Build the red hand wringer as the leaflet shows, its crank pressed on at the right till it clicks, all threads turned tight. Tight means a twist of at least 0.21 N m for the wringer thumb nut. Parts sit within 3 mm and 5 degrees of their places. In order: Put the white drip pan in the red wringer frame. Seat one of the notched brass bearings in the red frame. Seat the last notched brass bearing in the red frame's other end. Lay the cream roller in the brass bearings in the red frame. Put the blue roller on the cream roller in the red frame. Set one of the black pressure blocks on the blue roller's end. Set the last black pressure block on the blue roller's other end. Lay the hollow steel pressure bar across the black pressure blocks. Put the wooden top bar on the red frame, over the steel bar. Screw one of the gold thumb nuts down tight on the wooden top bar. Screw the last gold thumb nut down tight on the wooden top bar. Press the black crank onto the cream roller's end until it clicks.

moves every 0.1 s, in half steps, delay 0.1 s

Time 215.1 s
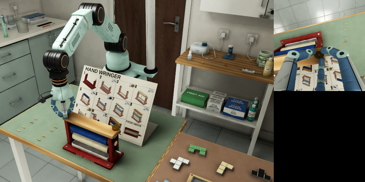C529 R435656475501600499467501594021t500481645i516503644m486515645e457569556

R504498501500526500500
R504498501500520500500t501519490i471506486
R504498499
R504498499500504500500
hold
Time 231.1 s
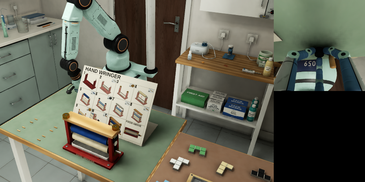C529 R434696586523591533456479587025t500479646i517510646m483510646e438555582

Rt500521490i476486486m524486486
R500494500t500522488i474485483m526484483
R500484500
R502474500t500515492i482489489m519488489
R500464500t500514493i483489490m518489490
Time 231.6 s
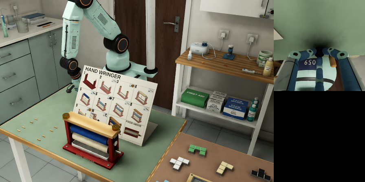C529 R434693586523591533456479587019t500483646i515509646m485509646e439554583

R500464500
R500472500
R500482500
R500488500
hold
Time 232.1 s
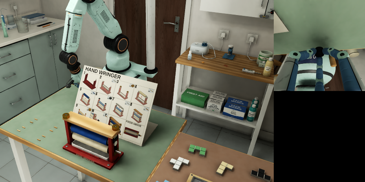C529 R434686586523591533456479587020t500482646i515509646m484510646e444549588

R500498498
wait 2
Ri483490490m518488489
R500494502
R500480502497500503500
R506462508495502505500
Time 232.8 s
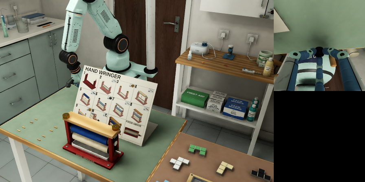C529 R434685586523591533456479587020t500482646i515509646m484510646e445548589

R518442519493504504500
R528430528
R533428531502500499500t500516492i482489489m519486488
R532438529505498495500t500518491i479487487m521485486
R527452523505496495500t500520490i477486485m524484484
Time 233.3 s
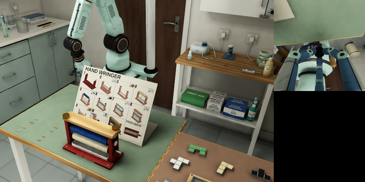C529 R439669592521593529458482589019t500483646i515509646m484510646e461538605

R520468517505498495500t500520489i476485484m525483482
R514478512503498497500t500519489i478486485m522485484
R509486506503498497500
R507494504502498499500
R503498503
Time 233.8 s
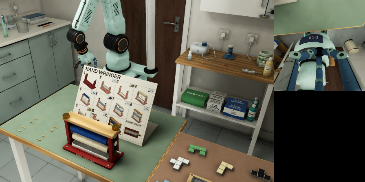C529 R445660596523592533455480587015t500484645i513509645m486508646e469535613

hold
Rt500518490i479485485m523486483
hold
hold
B500501500
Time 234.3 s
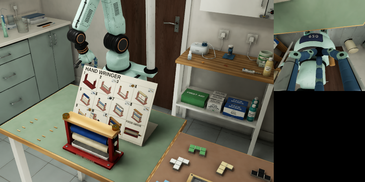C529 R445660596523591533455480587015t500484645i513509645m486508646e469535613

B499504500
B499508500
B498512500
Ri480484485m524486483 B497517500
B497521500
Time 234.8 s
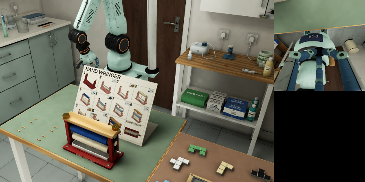C529 R448660595523591533455480587015t500484645i513509645m486508646e472535612

B497524500
B496526499
B495530499
B495532500
B495534500
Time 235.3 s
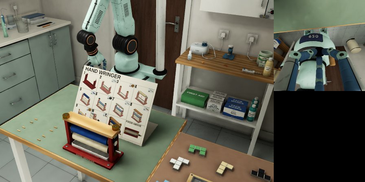C529 R461660591523591533455480587015t500484645i514508645m486508646e485535607

B495536500
B494537499
B494537499
B494538500
B494537500
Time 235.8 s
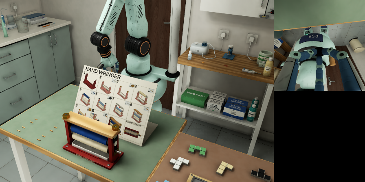C529 R480660584523591533455480587015t500484645i514508645m486508646e504535601

B495536500
B495535500
B495533500
B495530499
B496528499
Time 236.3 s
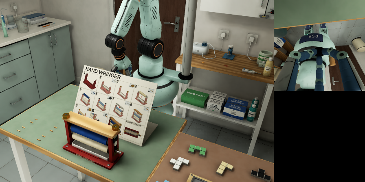C529 R499660577523591533455480587015t500484645i514508645m486508646e523535594

B496525500
B496522500
B497518500
B498514500
Ri480483486 B499510500
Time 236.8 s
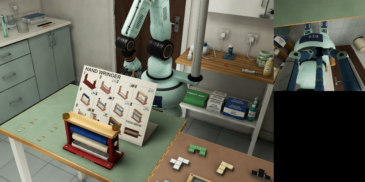C529 R511660573523591533455480587015t500484645i514508645m486508646e535535590

B499506500
hold
hold
hold
hold
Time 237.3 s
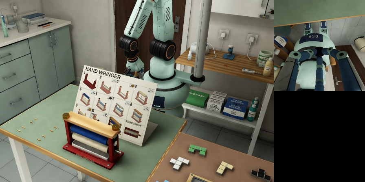C529 R514660572523591533455480587015t500484645i514507646m487508646e538535589

hold
hold
hold
R499488498496496499500
R496472493492490500500
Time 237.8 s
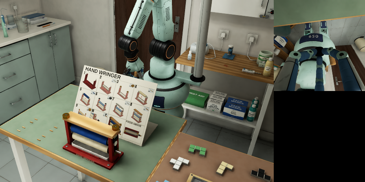C529 R514660572523591533455480587015t500484645i514507646m487508646e538535589

R494454484483480504500
R489444477476470506500i479485485m522485483
R486440472473464510500
R485442469472460512500
R486444467474456512500
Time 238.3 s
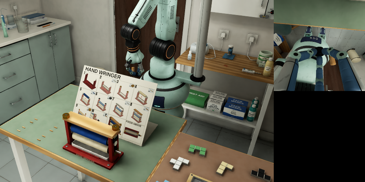C529 R511648567513597520438492578015t500484645i514508646m487508646e551533602

R484448465476454513500
R483450461480454514500
R484452459482452514500
R484456457484450515500
R485458455485448517500
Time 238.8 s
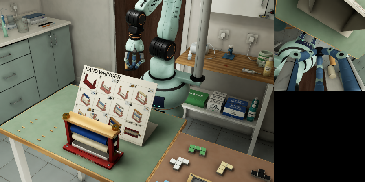C529 R507633556496600501411496545015t500484645i514508646m487508646e561535615

R485462453487446517500
R484466450489444518500
R485470447493442521500
R487474445497442522500
R489480444499442520500
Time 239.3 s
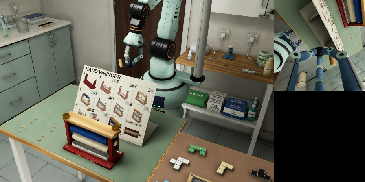C529 R502623542482597485402481495015t500484645i514508646m487508646e561536619

R490484440501440521500
R493488436505438522500
R496494435506438524500
R498502434509440523500
R501506432513440524500
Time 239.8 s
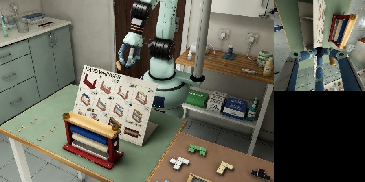C529 R499619525474593475427464443015t500484645i514508646m487508646e554534615

R501512430515442524500
R503518431516442525500
R508524428518440525500
R510530428518442525500m522484483
R512536427520446528500
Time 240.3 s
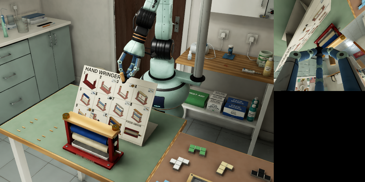C529 R500623506467591473479465409015t500484645i514508646m487508646e545533600

R514542427524448529500
R514546429526450527500
R514552429528450528500
R515556432530454530500
R515558432531458531500
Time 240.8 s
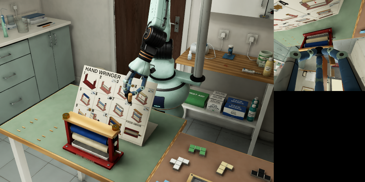C529 R503634486457587476533490406015t500484645i514507646m487508646e540537576

R515560434531462531500
R512562437531466531500
R509564440533470531500
R508566444533472531500
R505564446533476531500
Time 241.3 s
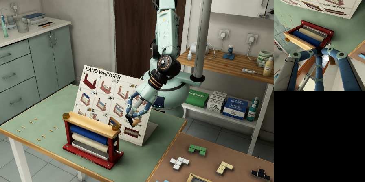C529 R506651468440578485560532426015t500484645i514507646m487508646e543551548

R504564450533480533500
R499564454533484533500
R497562456533488531500
R494558459531490531500
R493558463531492533500
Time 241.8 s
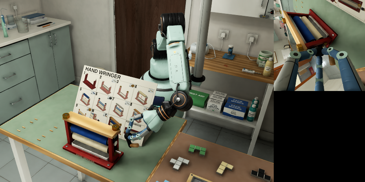C529 R506668455420560496555570454015t500484645i514507646m487508646e549575524

R490554467529496532500
R489554470529498532500
R489542479524500527500
R489532487519502521500
R492520492512502517500
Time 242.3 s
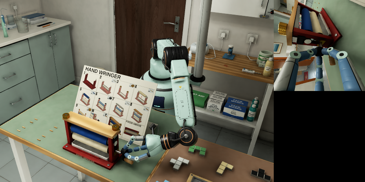C529 R503682447407536508533592478015t500484645i514508645m487508646e553607510

R495512497507502512500
R497504497504500507500
R498502500503500505500
hold
hold
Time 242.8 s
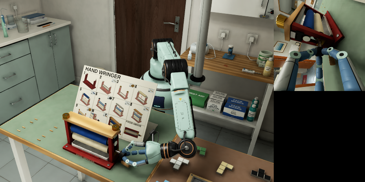C529 R501684446404525512523596485015t500484645i514508645m486508646e554618509

R500500500
hold
hold
R502500500497494497500
R503500503495486495500
R502498507496484493500
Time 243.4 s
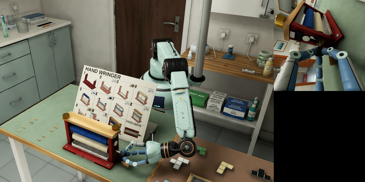C529 R502684446404526508525596485015t500484645i514508645m487508646e554617509

R502498509496484491500
R498500508497490495500
R494500507
R491500504
R491500504
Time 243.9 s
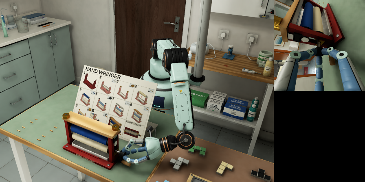C529 R501684447405530498530594485015t500484645i514508645m487508646e553606510

R491500504
R493500502
hold
R500500502
hold
R500500500
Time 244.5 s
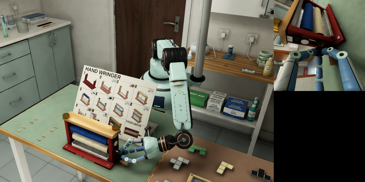C529 R499684448405530499530594485015t500484645i514508645m487508646e552605511

Rt501521488i477483483m525482480
R498500501t501523486i475482480m527481477
R495500503i474482480
R491500504m527481476
R490500506
R486500507
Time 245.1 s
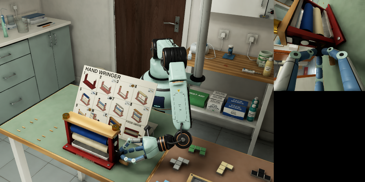C529 R499684448405530498530594485015t500484645i514508645m486508646e552605511

R483500508
R481500510
R477500511
R474502514500502500500i472483478m529483477
R470502513
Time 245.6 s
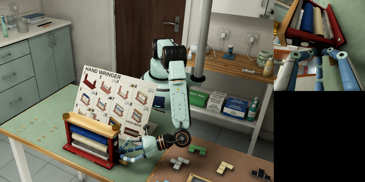C529 R498684449405530497530594485015t500485645i513508645m485508646e551603511

R470502513
hold
hold
hold
R478504507
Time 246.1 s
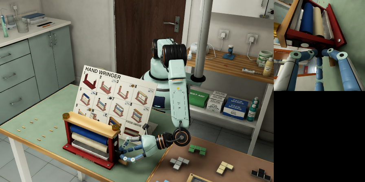C529 R498684450405531496531594485015t500487644i511510644m483510645e550602511

R483504504
R490502499
R497502497
R503502495
R506502493
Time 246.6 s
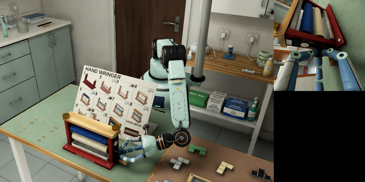C529 R498684449405531498531594485015t500486644i511509644m483509645e551603511

R506502493
hold
hold
Ri474484480m530483478
Rt500517491i479488486m524487485
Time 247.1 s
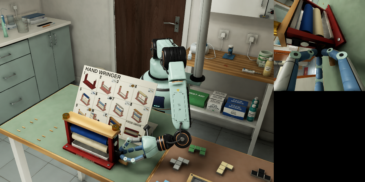C529 R498684449405530499530594485015t500485644i511508644m485508646e551605511

Rt500506497i493495496m509495496
Rt500499500i501500500m499501500
Rt500497500i503502500m497502500
Rt500496500i504503500m495503500
R503500497t500492500i508505500m493504500
Rt500490501i508504501
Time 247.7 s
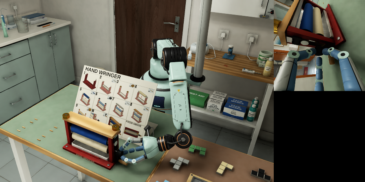C529 R499684448405530498530594485023t500481645i515510645m482510646e552605511

Rt500494501m496503500
R502500500t500498501
R512496501
R527492501i501500501
R543486501
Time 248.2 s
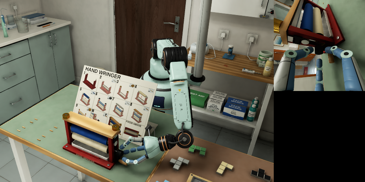C529 R501684448405530498530594485037t500473646i522513646m477514646e552605511

R558476500499500498500
R560460501496498491500
R551444501494496482500
R536434503492494475500
R526434502492494473500
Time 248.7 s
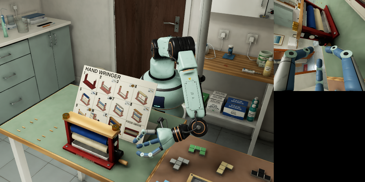C529 R515674448408539495539590483037t500474646i523513647m477514646e559595514

R516444502493494478500
R510458501494496482500
R506472500495498486500
R502480499496498491500
R500488500
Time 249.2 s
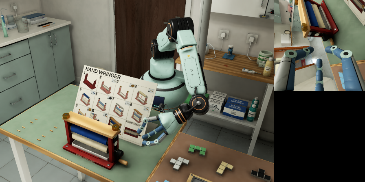C529 R519662449417554488555581480037t500474646i523513647m477514646e557577523

R500494500500500498500
R500496500500500498500
R500498500
hold
hold
